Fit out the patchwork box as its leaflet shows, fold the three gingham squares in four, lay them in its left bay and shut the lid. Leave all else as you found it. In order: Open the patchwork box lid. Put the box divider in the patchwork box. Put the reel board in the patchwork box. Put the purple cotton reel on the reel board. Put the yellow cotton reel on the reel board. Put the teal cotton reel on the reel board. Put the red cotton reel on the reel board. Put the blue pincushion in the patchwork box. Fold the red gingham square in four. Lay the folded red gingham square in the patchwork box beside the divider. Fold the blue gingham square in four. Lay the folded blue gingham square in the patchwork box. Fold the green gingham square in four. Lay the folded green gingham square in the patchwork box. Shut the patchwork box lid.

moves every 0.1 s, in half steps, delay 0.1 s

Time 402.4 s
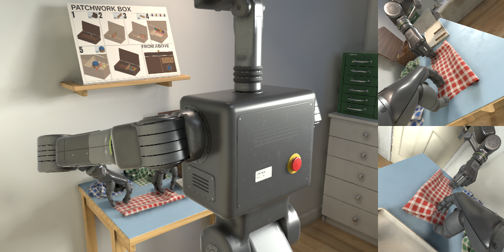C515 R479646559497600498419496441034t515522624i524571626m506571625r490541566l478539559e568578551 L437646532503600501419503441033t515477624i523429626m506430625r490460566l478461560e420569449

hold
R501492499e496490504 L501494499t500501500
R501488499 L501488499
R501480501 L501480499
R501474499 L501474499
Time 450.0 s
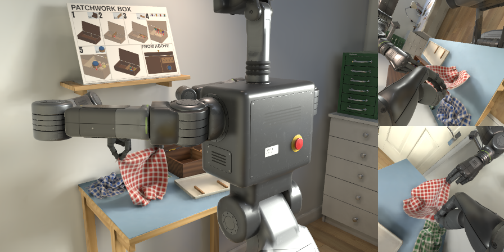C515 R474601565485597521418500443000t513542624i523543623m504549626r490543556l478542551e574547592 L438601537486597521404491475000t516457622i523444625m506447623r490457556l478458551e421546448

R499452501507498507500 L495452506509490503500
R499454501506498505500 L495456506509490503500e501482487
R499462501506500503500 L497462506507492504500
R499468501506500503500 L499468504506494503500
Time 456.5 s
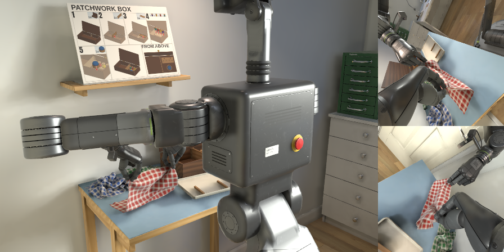C515 R486619550480594528419500441000t513542624i523543623m504550626r490543556l478542551e579558593 L449618523479594528409492460000t516457622i523444625m506448623r490457556l478458551e423552429

R520520475499500499500 L520518475499500499500
R520518475 L519518477499500499500
R520518475499500499500 L520516475499500499500
R520518475497500497500 L520518475497500497500e502496486
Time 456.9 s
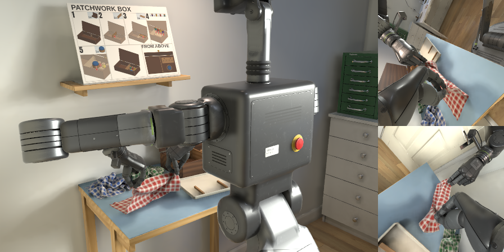C515 R490623544480594527419500441000t513542624i523543623m504550626r490543556l478542551e580562593 L453623518480594527409492460000t516457622i523444625m506448623r490457556l478458551e424553426

R519518477 L520518475
R519518477496500499500 L519516477497500497500
R520518475 L520516475496500499500
R520516475499500499500 L520516475
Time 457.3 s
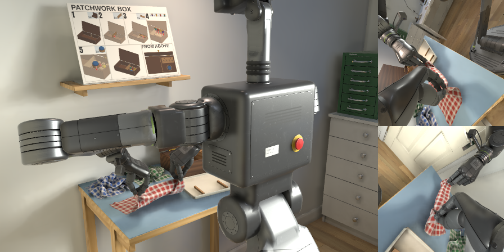C515 R493626540482595526419500441000t513542624i523543623m504550626r490543556l478542551e580567592 L457626513481595526409493460000t516457622i523444625m506448623r490457556l478458551e425553423

R520516475499500499500 L520516475497500497500
R519516474497500497500 L519516474497500497500
R519514477497500497500 L518514475
R518512478 L518512478499500499500
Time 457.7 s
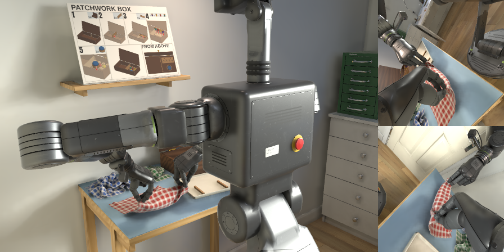C515 R498631534483596524419500442000t513542624i523543623m504550626r490543556l478542551e581571591 L461631507483596524409494460000t516457622i523444625m506448623r490457556l478458551e426554420

R516512480497498500500 L518510481497500497500
R516510482 L515510484
R514508485499500499500 L514508485
R512508487 L512508487499500499500
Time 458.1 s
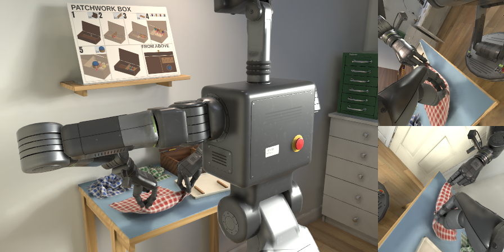C515 R501633529483596522419500441000t513542624i523543623m504550626r490543556l478542551e581575590 L464634502484596522408494460000t516457622i523444625m506448623r490457556l478458551e426555418

R510506490499500499500 L508506488
R507504493 L507504493
R504502496 L506502497
R504502498e497496500 L504500498
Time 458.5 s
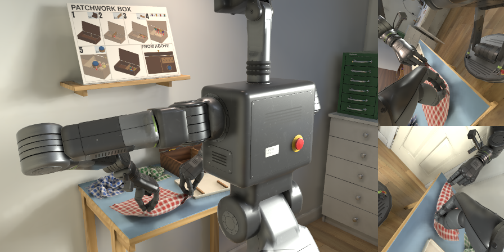C515 R503635527485596522419500441000t513542624i523543623m504550626r490543556l478542551e581577589 L466635500485596522408494460000t516457622i523444625m506448623r490457556l478458551e427555417

R503500500
hold
hold
hold
hold
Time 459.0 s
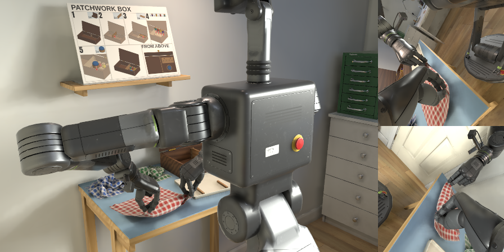C515 R503635526485596521419500441000t513542624i523543623m504550626r490543556l478542551e581576589 L466635500485596522408494460000t516457622i523444625m506448623r490457556l478458551e427555416

hold
L503498503
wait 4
R500498503 L501498501
R500498506 L500496503497500500500
R499496507499500499500 L497494506
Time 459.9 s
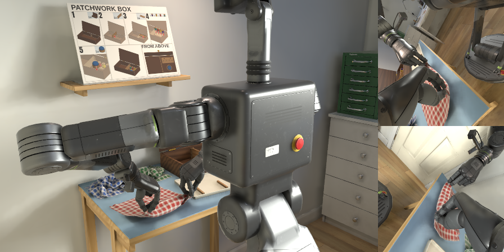C515 R503635526485596521419500441000t513542624i523543623m504550626r490543556l478542551e581576589 L466635500485596522408494460000t516457622i523444625m506448623r490457556l478458551e427555417

R495492509 L496494507
R490490510 L493492507500502500500
R489490512 L490492510499504499500
R488490516497498500500 L489490515497504500500
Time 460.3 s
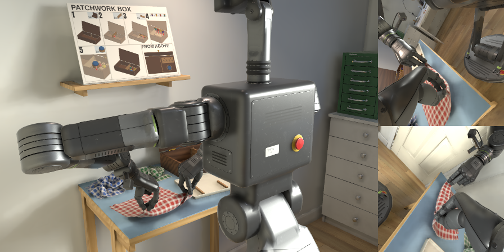C515 R502634528485597521419500441000t513542624i523543623m504550626r490543556l478542551e580574590 L465634501485597521408494461000t516457622i523444625m506448623r490457556l478458551e426555418

R487488520 L491490516497504500500
R485488522499498499500 L486488517497504500500
R484488520497498497500 L486490517497504500500
R482490522 L485492519497504500500
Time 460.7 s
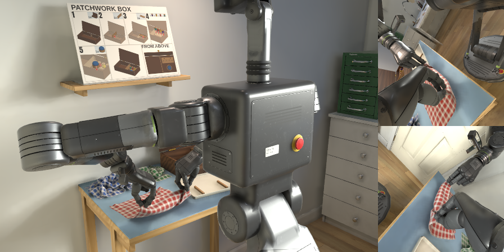C515 R498632532486597519420500440000t513542624i523543623m504550626r490543556l478542551e580571591 L462633504486597519407494464000t516457622i523444625m506448623r490457556l478458551e425555421

R482492522499498499500 L486492517497504500500
R484492520499498499500 L485492519497504500500
R484494520 L486494517497504500500
R482496522499498499500 L485496519497504500500
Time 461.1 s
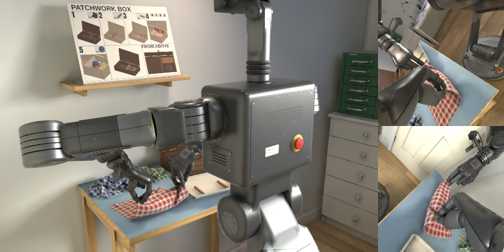C515 R494631536487598518421500439000t513543624i523543623m504550626r490543556l478542551e578567591 L459631508487598518406493467000t516457622i523444625m506448623r490457556l478458551e424555425

R482496522497498497500 L484498518496504499500m500503499
R482498522497498497500 L485498519494506497500e492496529
R482500522497498497500e487482502 L485500516494508497500e494496530
R482500522494498497500 L485500519496508499500
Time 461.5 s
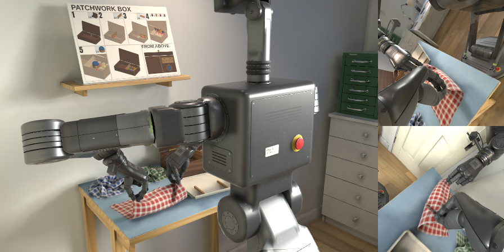C515 R490630540488598516421501438000t513543624i523543623m504550626r490543556l478542551e576564592 L455631511489598515405494470000t516457622i523444625m506448623r490457556l478458551e423555430

R481498523494500497500 L485502519494506497500
R482504522496500496500 L484504518494506497500
R481504523496498496500 L484502518494506497500
R482504522494498497500 L484502518496506499500
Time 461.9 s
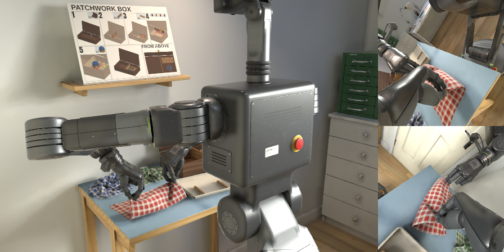C515 R486631545491599512422501438000t513543624i523543623m504550626r490543556l478542551e573561591 L452632515492599512403495476000t516457622i523444625m506448623r490457556l478458551e422555436

R482504522494498497500 L486504517496508499500
R484506520496498496500 L486506517494508497500
R482506519496498496500 L485506516494506497500
R482506519497498497500 L485506516496506499500
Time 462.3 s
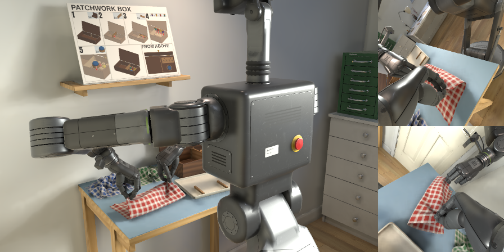C515 R482632550494599509423501436000t513543624i523543623m504550626r490543556l478542551e571562591 L448633519494599508402496481000t516457622i523444625m506448623r490457556l478458551e421556443

R484506520497498497500e484508493 L486506515496506499500
R485508519496498499500e484508493 L488506516496506499500
R484510518496498499500 L488508516496508499500
R485512519497498497500 L486512515496508499500
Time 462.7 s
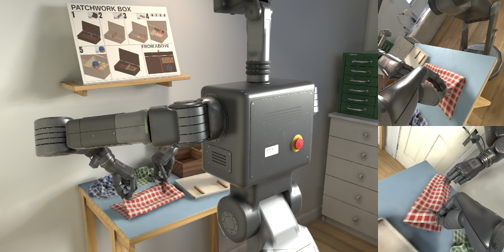C515 R478634553496600506424501435000t513543624i523543623m504550626r490543556l478542551e568564589 L445635522496600506401497485000t516457622i523444625m506448623r490457556l478458551e421558449

R484512518497498497500 L488512513497506497500
R485514516496498499500 L491512513497506497500
R486514515496498499500 L491512513496506499500e504504531
R489512515 L492510512496504499500
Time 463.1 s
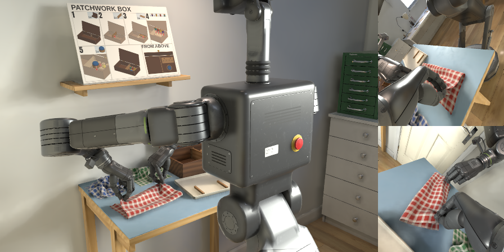C515 R474638557498600502425500434000t513543624i523543623m504550626r490543556l478542551e564568587 L441638525498600503400499491000t516457622i523444625m506448623r490457556l478458551e422560455

R492510512499500499500 L493508510497504500500
R495508509499500499500 L495506506499504499500
R496506504499498499500 L497504506
R499504504 L499502501
